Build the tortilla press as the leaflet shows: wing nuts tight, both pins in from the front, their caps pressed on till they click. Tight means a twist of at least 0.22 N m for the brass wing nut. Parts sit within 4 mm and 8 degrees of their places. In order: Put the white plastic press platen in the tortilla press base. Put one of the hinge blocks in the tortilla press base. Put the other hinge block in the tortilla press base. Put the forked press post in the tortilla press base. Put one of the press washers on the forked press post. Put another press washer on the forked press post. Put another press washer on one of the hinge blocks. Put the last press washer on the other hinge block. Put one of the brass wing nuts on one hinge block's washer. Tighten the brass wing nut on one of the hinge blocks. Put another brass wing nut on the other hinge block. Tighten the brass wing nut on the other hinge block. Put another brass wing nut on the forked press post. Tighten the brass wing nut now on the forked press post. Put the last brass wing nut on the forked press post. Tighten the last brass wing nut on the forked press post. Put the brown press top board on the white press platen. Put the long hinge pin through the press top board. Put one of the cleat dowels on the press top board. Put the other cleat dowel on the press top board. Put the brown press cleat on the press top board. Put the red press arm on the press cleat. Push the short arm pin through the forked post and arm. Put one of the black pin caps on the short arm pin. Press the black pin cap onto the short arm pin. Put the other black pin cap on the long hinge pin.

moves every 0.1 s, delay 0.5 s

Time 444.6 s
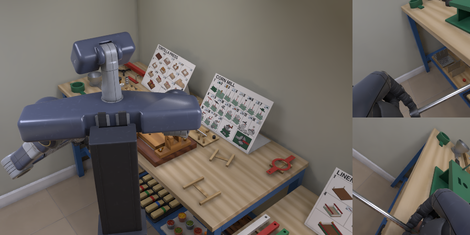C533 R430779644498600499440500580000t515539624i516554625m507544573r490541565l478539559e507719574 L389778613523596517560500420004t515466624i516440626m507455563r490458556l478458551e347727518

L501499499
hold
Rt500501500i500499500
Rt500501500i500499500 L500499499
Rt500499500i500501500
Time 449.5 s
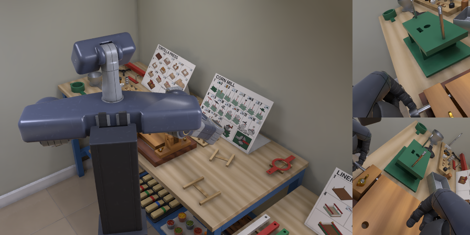C533 R478759647499600499440500580008t515531624i515563625m507544574r490540566l479539560e538718562 L429778644523596517560500420004t515467624i515440625m507455563r490457556l478458551e378719557

L505498502
L505498502
L505498502
L505498502
L505498502
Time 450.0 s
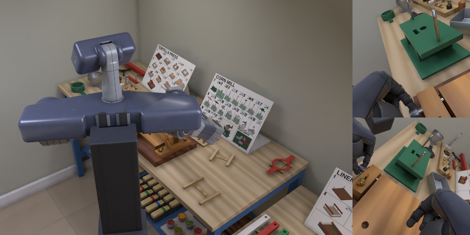C533 R478759647499600499440500580008t515531624i515563625m507544574r490540566l479539560e538718562 L431778645523596517560500420004t515467624i515440625m507455563r490457556l478458551e380718558

hold
hold
L501499500500500500500
R501500499
hold
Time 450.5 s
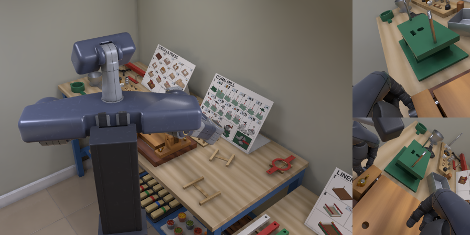C533 R478759646499600499440500580008t515531624i515563625m507544574r490540566l479539560e538718562 L433778647523596517560500420004t514467624i515440625m507455563r490457556l478458551e383717560

hold
hold
Lt502493499i501507498
L504498500501501499500t500499500i500501500
Lt500501500i500499500
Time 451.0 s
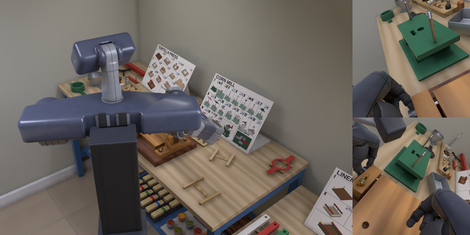C533 R478759646499600499440500580008t515531624i515563625m507544574r490540566l479539560e538718562 L433778647523596517560500420004t514467624i516440625m507455563r490457556l478458551e383717560

Lt501503500i500497500
Lt501504500i500496500
Lt501507500i500493500m500500502r500501502l500501501
Lt502507500i500493500m500501505r500501504l500502504
L503498501t502506500i500492500m500501504r500502507l500501503
Lt503504500m499501507l501501505
Li500493501m499500504r500500503
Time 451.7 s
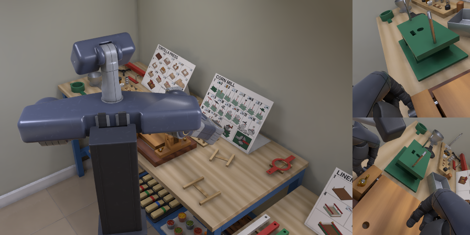C533 R478759646499600499440500580008t515531624i515563625m507544574r490540566l479539560e538718562 L433778647523596517560500420008t513469624i515438625m507455563r490457556l478458551e383717560

Li500494501m499499504r500500502l500500503
L502499501t503497500i501499501m500500504r500500503l501501503
L501499500t502491499i501506499m500500502r500500501l501500501
Lt503486498i502511498m500500497r500500498l501500498
L501493500t503487497i502511497m500500497
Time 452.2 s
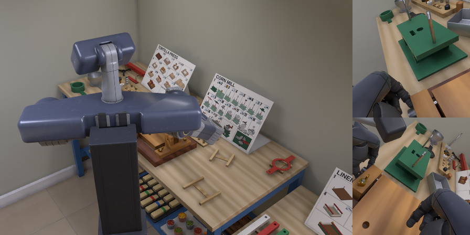C533 R478759646499600499440500580008t515531624i515563625m507544574r490540566l479539560e538718562 L433778647523596517560500420017t513476624i515432625m506457570r490459563l478460556e383717560

L501481499t502494499i501508499m500500497r500500497
L502471499t502498500i501503500m500500497r500500497l500499498
L502469499t501504501i500499501m500500497l500499498
L502476500t500510502i499493501m500500506r500500505l500501504
L498490499i499493501
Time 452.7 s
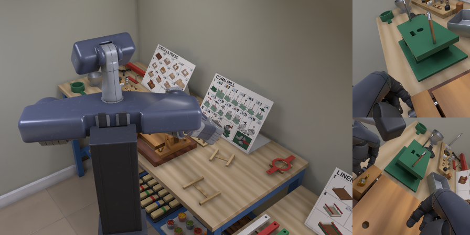C533 R478759647499600499440500580008t515531624i515563625m507544574r490540566l479539560e538718562 L433777647523596517560500420006t514467623i515436624m506457570r490459563l479460556e383717560

Lr500500505
hold
L499499498
R506499498500501500500t500497500i499503500 Lt500501500
R519499498500505500500
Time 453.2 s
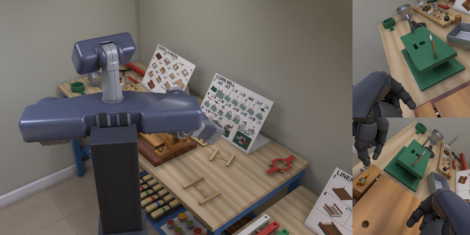C533 R479759647499600499440500580008t515531624i515563625m507544574r490540566l479539560e538718562 L434765647523596517559500420012t515472624i515433625m506457573r490460564l479461558e381715561

R533500498500509500500i500503500
R543500497500511500500i500501500
R549502497500512500500e515503481
R550505497500513499500e514503481
R549508497500513499500e511504482
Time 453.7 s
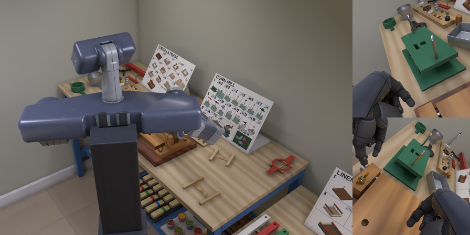C533 R482759646499600499443500582011t515529624i515565625m507544574r490540566l479539560e540718560 L434765647524596517560500420015t515474624i515431625m506457574r490459566l478461559e380715561

R548511497500513499500e508505482
R547515497500513499500e505506483
R545519497500513499500e503507485
R540519497501512499500e501506489
R529517497500510499500e500504492
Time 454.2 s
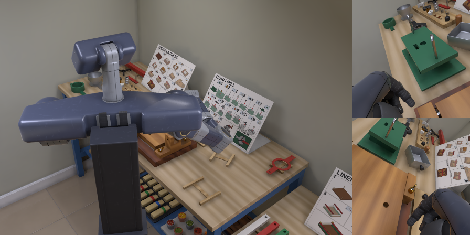C533 R508762645499600499463500593012t515528624i515566625m507544574r490540566l479539560e547721550 L434765647523596517560500420015t515475624i515431625m506457574r490459566l478461559e380715561

R518512498500506499500
R507506499
R501500499
hold
hold
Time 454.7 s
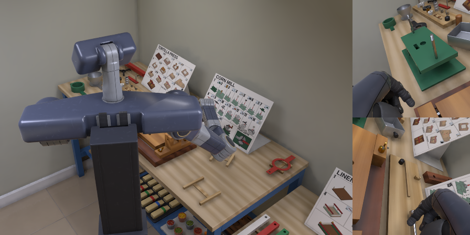C533 R531771644499600500485500599012t515528624i515566625m507544574r490540566l479539560e549724542 L434765647523596517560500420015t515475624i515431625m506457574r490459566l478461559e380715561

hold
hold
R498499499
R497499499
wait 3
R500508498500501500500
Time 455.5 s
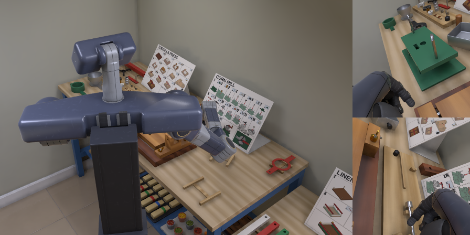C533 R533773644500600500487500599012t515528624i515566625m507544574r490540566l479539560e548725541 L434765647523596517560500420015t515475624i515431625m506457574r490459566l478461559e380715561

R501518498501501501500
R501520498
R501516499
R499509499
hold
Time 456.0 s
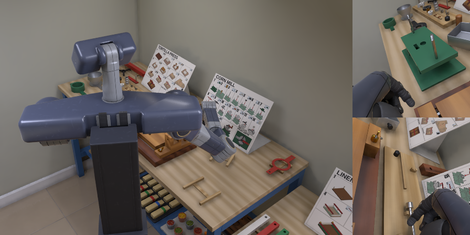C533 R533775644500600500487500599012t515528624i515566625m507544574r490540566l479539560e548725541 L434765647523596517560500420015t515475624i515431625m506457574r490459566l478461559e380715561

R499499498
hold
hold
hold
Rt500505500i500495500
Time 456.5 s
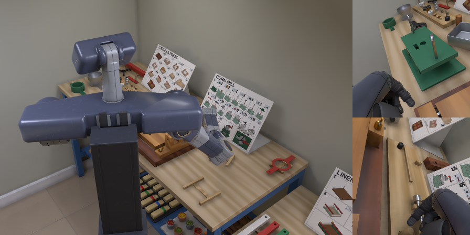C533 R533782644499600500488499599012t515528624i515566625m507544574r490540566l479539560e546728540 L434765647523596517560500420015t515475624i515431625m506457574r490459566l478461559e380715561

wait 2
Rt500504500i500495500
Rt500504500i500495500
Rt500504500i500495500
Rt501502499i501497499
Rt501508497i501491497m500500499r500501498l500500498
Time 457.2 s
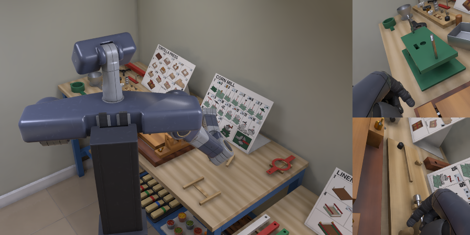C533 R533782644499600500488499599006t515532624i515562625m507544574r490540566l479539560e546728540 L434765647523596517560500420015t515475624i515431625m506457574r490459566l478461559e380715561

Rt502515495i503485494m500500497r500500497
Rt502517494i503484493l501500497
R498492499500501500500i503484493m500500497r500500497 L494495494500502500500e491497499
R496478500500502500500i502484494m500500497r500500497l501500497 L485487487499507501500
R489466501500505499500m500500497r500500497 L475480479499511502500
